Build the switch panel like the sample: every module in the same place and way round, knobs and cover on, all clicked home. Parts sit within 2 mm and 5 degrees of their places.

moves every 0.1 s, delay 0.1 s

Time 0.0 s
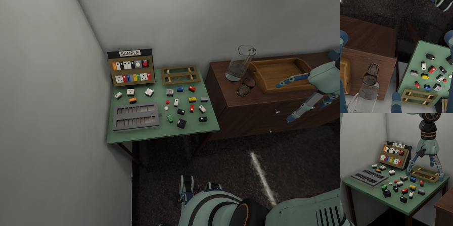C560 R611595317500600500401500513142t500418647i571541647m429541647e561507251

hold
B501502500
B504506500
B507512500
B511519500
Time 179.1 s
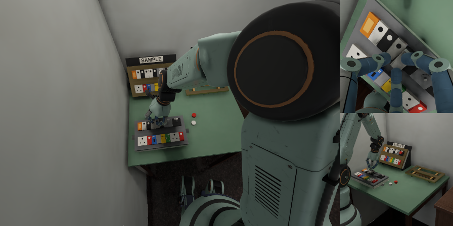C560 R482645325463592488591539515015t500483645i513508645m487508645e534524281

R500507500t500498501i503501502m497502502
R499509499t500502499i497498499m503498499
R499510500t500507497i491495495m509495495
R500511500t500499501i502503501m499501501
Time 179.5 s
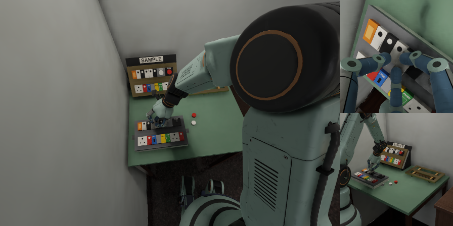C560 R482649325457589487589544509010t500485645i510504643m488505644e534526284

R500513500t500497502i506506504m496504503
R500513499i510509506m492508506
R499515499i511511507m490510507
R498516499i513513508m489512508
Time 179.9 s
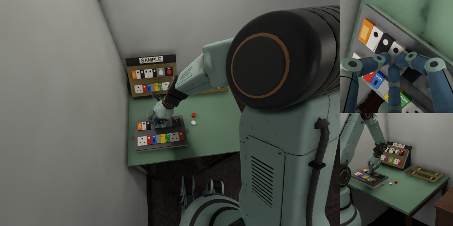C560 R482651326457589488589544509008t500482646i509500641m491500641e534527285

Ri515515509m487514509
Ri517517510m485516510
Ri519519511m483518511
Ri521521511m481519511
R496516498i522523512m480521512
R496518498i524525512m478523512
Ri526526512m476525512
Ri528528512m474527513
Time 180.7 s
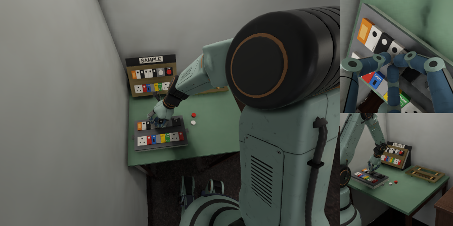C560 R482651326456589488589545509008t500482647i509499641m490499641e533528286

Ri530530512m474528513
Ri531532512m473529512
Ri532533511m472530512
R496521498i533534511m472532511
R497523498i533536510m471533511
Ri534537510m471534511
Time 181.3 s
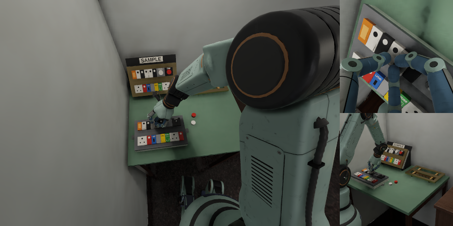C560 R482651326456589488589545509008t500482647i509501641m490501641e533528286

Ri530533506m475531507
Ri530533506
Ri530533506m475531507
Rt500497500i532534505m472532506
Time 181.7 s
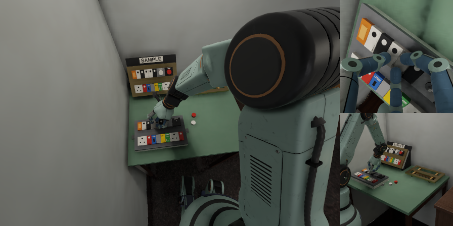C560 R482651326457589488589544509017t500482647i514508645m486507645e533528286

R498507499499501499500t500490500i541538502m464536503
R500490499i542539501m462537502
R510480500499504497500m463534501
R521477502498507494500i505500499m491504499
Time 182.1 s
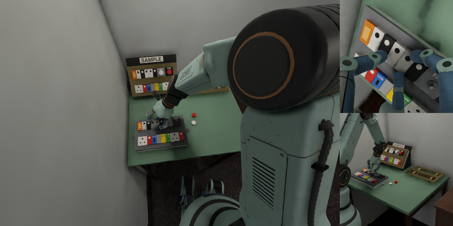C560 R483648325458590488590543507077t500473647i544538649m459536650e536525282

R532480503497511490500i478478500m518481499
R541491505497515487500i474474500m524476499
R546497506498518486500i482481498m518481498
R547499506499518486500m509489498
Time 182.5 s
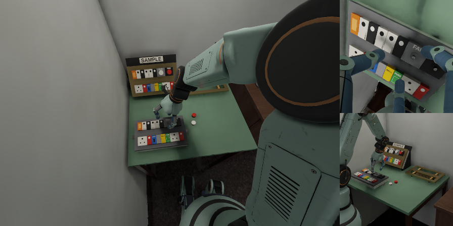C560 R498642327470595491595529488052t500472647i530521648m470522648e541520276

R548500505500518486500
R548500505500518485500
R546504505501518486500
R542510506502517488500i499500500
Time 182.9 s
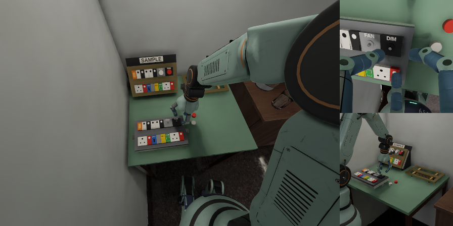C560 R519642329487599496592510462041t500472647i525514647m476514647e545518274

R533520504502513490500
R522530502501508493500
R511531501501504496500
R504526501501502498500
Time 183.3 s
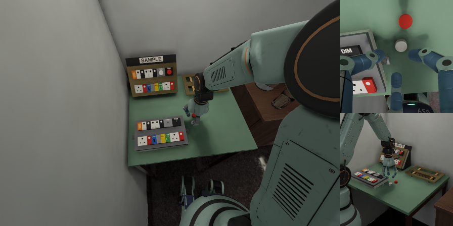C560 R531650331498600499585501448040t500472647i524514647m476514647e546520278

R501516500
hold
hold
R500506500t500502500i498498500m502499500
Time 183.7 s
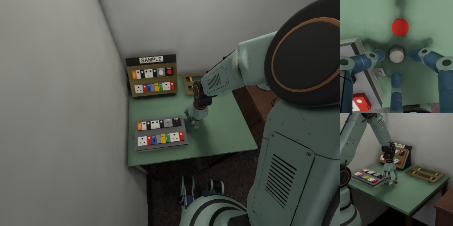C560 R532657331500600500584500446040t500472647i524514647m476514647e545524282

R500511501t500505500i495497500m504497500
R500513501t500505500
R500512500t500505500i495497500m504497500
R500508499t500505500i495497500m504498500
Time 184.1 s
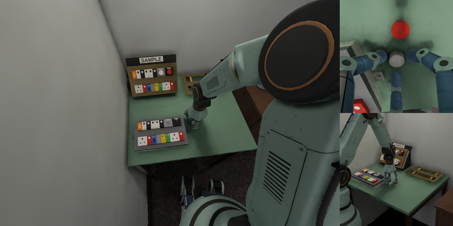C560 R532661331500600500584500446032t500476647i521512647m479512647e544526285

Rt500505500i495497500m504498500
Rt500505500i495497500m504498500
Rt500505500i495497500m505498500
Rt500504498i494496497m506497497
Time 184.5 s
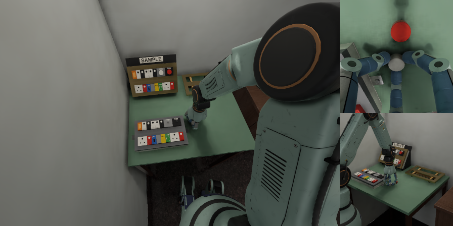C560 R532663331500600500584500446022t500482647i516509648m482510647e544527286

Rt500510494i485492491m514492492
R500499500t500517491i478487485m522487486
R500491500t500518491i477487485m522487486
R499481500500499500500t500517491
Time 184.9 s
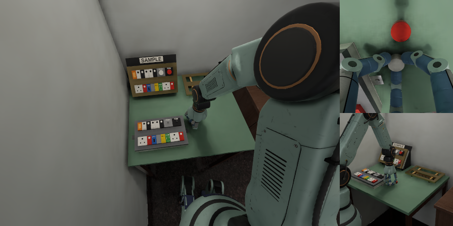C560 R532662331500600500584500446019t500483646i515508646m484509646e544526285

R494469500500496500500i478489486
R486462499500492500500
R472463497499484500500
R458468495499476500500
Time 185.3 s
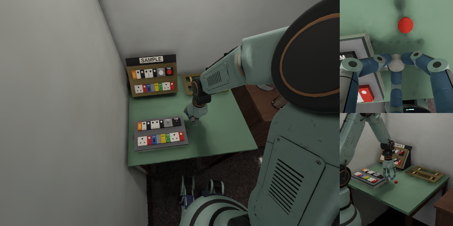C560 R529650331500600501587501452019t500483646i514508646m484509646e544520278

R447481494500470500500
R444495493500469500500
R451506494500472501500
R462512495499478501500
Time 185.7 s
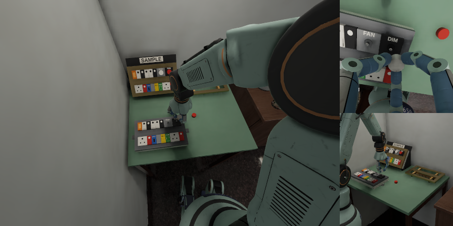C560 R508641328501600501600499491019t500483646i514508646m484509646e538518274

R478514497499487501500
R490512499500495501500
R497507500
hold
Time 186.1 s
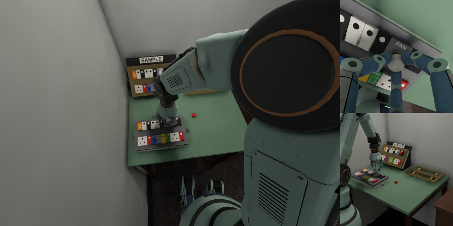C560 R497647327500600500599500513019t500483646i514508646m484509646e531522277

hold
R501501500
R501503500
R501504500
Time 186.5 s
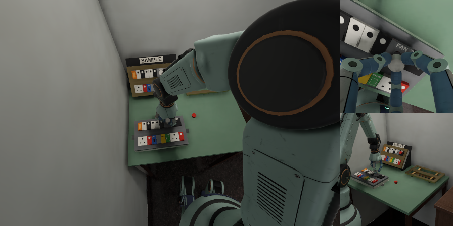C560 R497647327500600500599500513019t500483646i514508646m484509646e531522278

R501505500
R501506500
R501506500
R500505500
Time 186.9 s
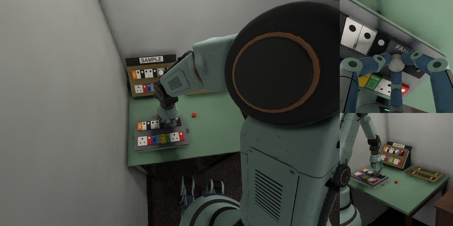C560 R497650327499600500599501513019t500483646i514508646m484509646e531523279

R500506500
R500506500
R501506500
R501508500
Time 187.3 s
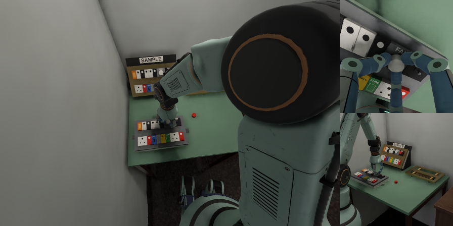C560 R497652327499600500599501513018t500483646i514508646m484509646e530524280

R501507500500499499500
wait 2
R501504499t500512495i485491492m516492492
R501503499t500503499i495497498m505497498
R501502499t500499500i501501500m499500500
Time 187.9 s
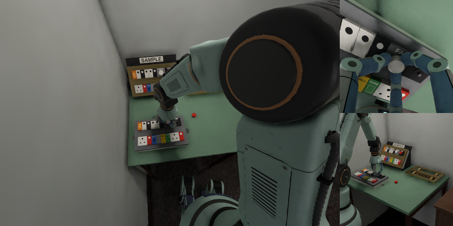C560 R497652327500600500599500513018t500483646i514508646m484509646e530525280

R501501500t500497500i502502500m497501500
R500500500t500496500i503502500m496502500
R500499500
Rm499501500
Rt500499500i503502500
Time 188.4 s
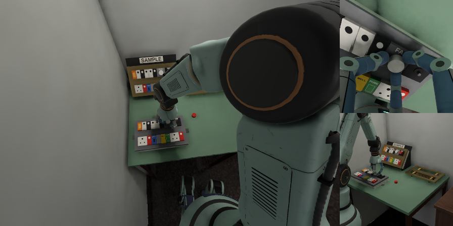C560 R497652327500600500599500513027t500478646i517509646m480511646e530524280

Rt500499500i503502500m500501500
Rt500498500m499501500
R500499500t500495500i505503500m496503500
R500496500t500494501
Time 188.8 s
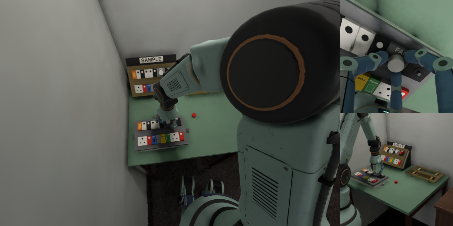C560 R497652327500600500599500513030t500477646i520511646m480512646e530524280

R500492500t500494501
R503487501t500498501
R508484504500498500500
R519486509500495500500
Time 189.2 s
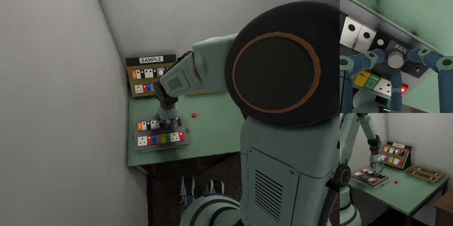C560 R498648327500600500599500513040t500471647i524514646m476514646e531523278

R531490513500492500500
R541495518500489500500
R546499520500487500500
R547501521500487500500
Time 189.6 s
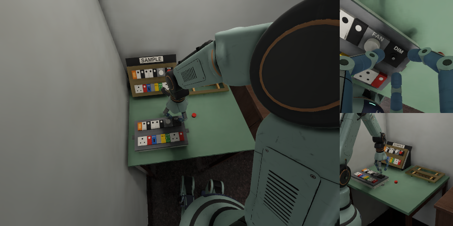C560 R513644334500600500596500527040t500472647i524514646m476514646e540521278

R546504520500487500500
R539515517500489500500
R530526513500492500500
R517529508500495499500
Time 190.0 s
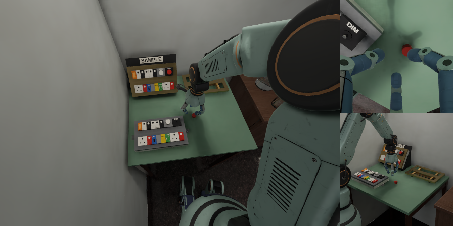C560 R531648342499600500590501543040t500472647i524514646m476514646e545525284

R507525503
R502514501
R501505500
R500500500
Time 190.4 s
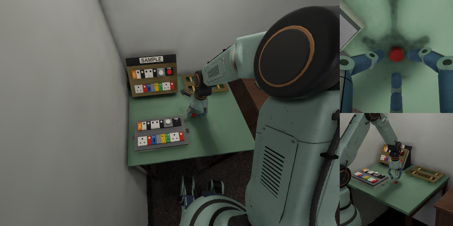C560 R534657343500600500589500546040t500472647i524514646m476514646e545528288

hold
hold
hold
R499506500t500506500i496498501m503498501
R498511500
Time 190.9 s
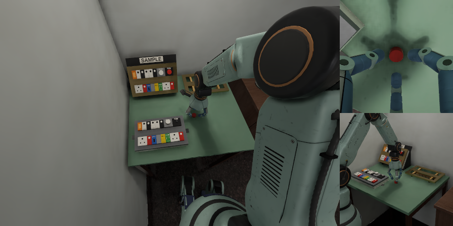C560 R534658343500600500589500546039t500473647i524513646m476514646e545529289

R499513500t500506499i496498500m504498500
R500513500t500506500i495497500m505497500
R500508500t500505500i495497500m505497500
Rt500505500i495498500m505497500
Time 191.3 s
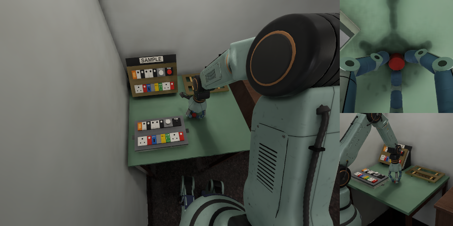C560 R534663343500600500589500546025t500481647i518510647m481511647e545531291

Rt500505500i495497500m505497500
Rt500503499i495498498m505497498
Rt500510495i487492493m513492493
Rt500516491i479488487m521488487
R500499500t500518490i477487485m523487485
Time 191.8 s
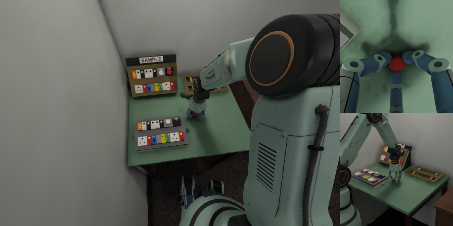C560 R534663343500600500589500546020t500483647i516509647m483509647e545531291

R500491500
R499481500500499500500
R496469497500496500500
R490462494500492500500
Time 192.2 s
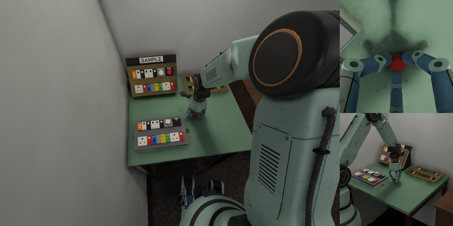C560 R534659343500600500589500546019t500484646i516509646m484509646e545529289

R480462488500484500500
R469469482500476500500
R462482478499470500500
R459494476499468500500
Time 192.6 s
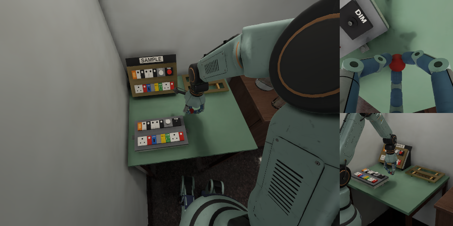C560 R525643338500600501576500565019t500484646i516509646m484509646e543521278

R465505480499472501500
R473512484500478501500
R484514490500487500500
R493512496500494500500
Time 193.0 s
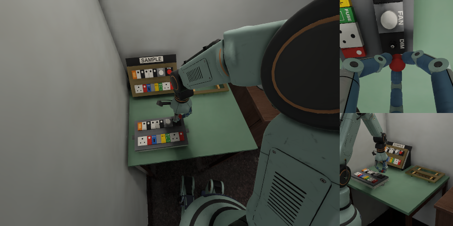C560 R510644329500600500543500590019t500484646i516509646m484509646e538519275

R498507499
hold
hold
hold
R500503499
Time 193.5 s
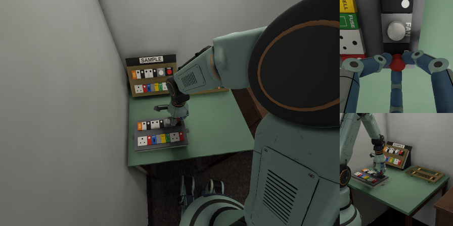C560 R508647328500600500538500593019t500484646i516509646m484509646e536521277

R500505499
R500506499
R500505499
R500505500
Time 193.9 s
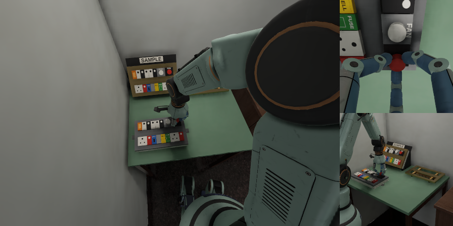C560 R508649328500600500538500592019t500484646i516509646m484509646e536522278

R500506500
R500506500
R500506500
R500507500
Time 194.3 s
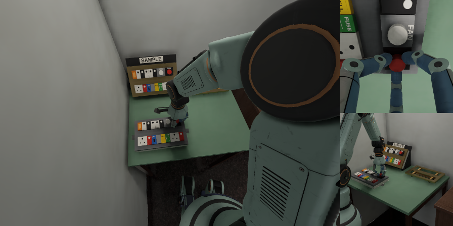C560 R508651328500600500538500592018t500484646i516509646m484509646e535522279

hold
hold
R500500500
hold
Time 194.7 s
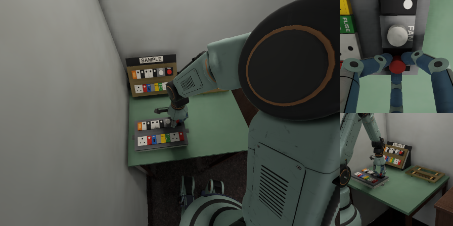C560 R508652328500600500538500592017t500485646i515508646m485509646e535523280

hold
Rt500516492i478489487
hold
R500500500
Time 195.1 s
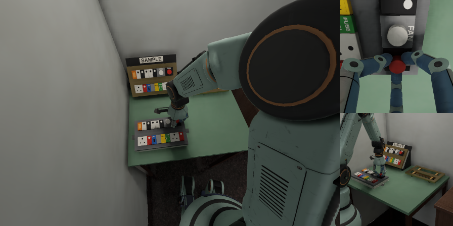C560 R508652328500600500538500592017t500485646i515508646m485509646e535523279

hold
hold
hold
Rt500510495i486493493m513492493
Rt500502499i497499499m503499499
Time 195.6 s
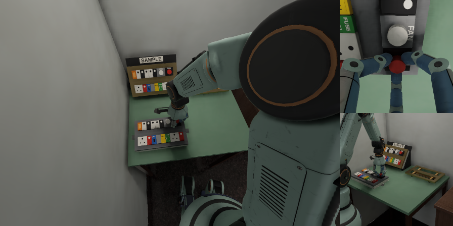C560 R508652328500600500538500592018t500485646i515508646m485509646e535523279

Rt500498500i501501500m499501500
Rt500496500i503501500m497502500
Rt500493500i504502500m496502500
Rt500493500i505503500m495502500
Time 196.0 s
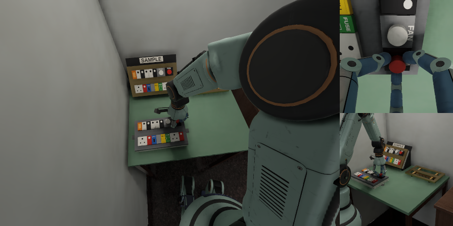C560 R508652328500600500538500592024t500481646i518510646m482511646e535523279

Ri503502500m498501500
hold
R500498500
R500494500
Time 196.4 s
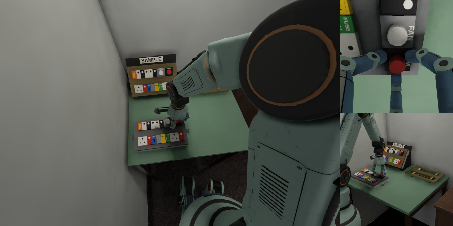C560 R508652328500600500538500592033t500475646i521512646m479512646e535523279

R500490499
R500487499
R502488497
R506493494
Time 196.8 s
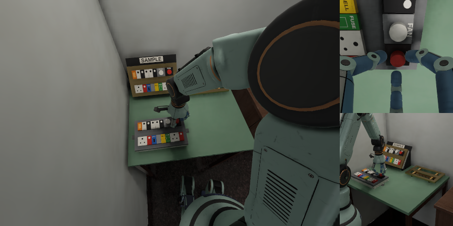C560 R508647327500600500538500592033t500475646i521512646m479512646e536521277

R508498492
R508502492
R506505494
R502507497
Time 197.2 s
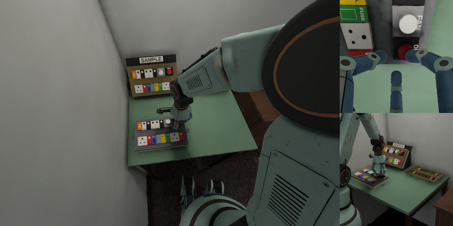C560 R512647324500600500538500592033t500475646i521512646m479512646e538519274

R500509499
R500511499t500500501i501501501
R501514499499500500500
R501517498i502502503
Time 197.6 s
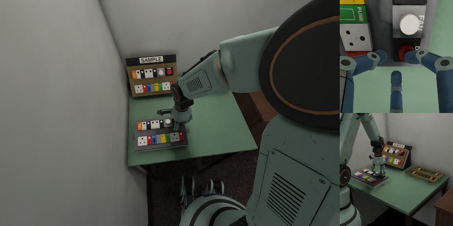C560 R511649325499600502538499592031t500475646i519511643m479512646e538519275

R502518497i504503505
R502517495i505504508
Ri506505510
Ri508505511
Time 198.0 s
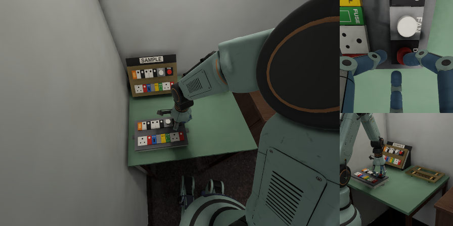C560 R511650325498600503538498592030t500475647i517510640m479512646e538520276

R503516495i509506511
R503511495i510507512
R503499495i511507512
R503491496i511507510
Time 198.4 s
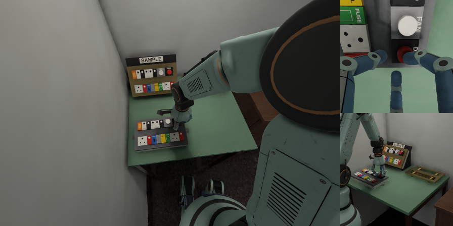C560 R511648324498600502538499592031t500475647i519511647m479512646e539519274

R501488499
R499489501i504503500
R499494500i496497496
R500498500i494496495
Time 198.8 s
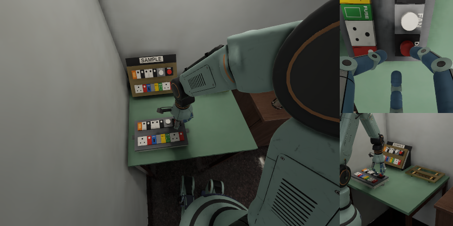C560 R512644324499600500538500592037t500475647i527516652m479512646e539517272

Ri496497496
hold
Rt500499500i501500499m498501501
Rt500487504i511506503m489507504
Rt500467505i528516505m471517505
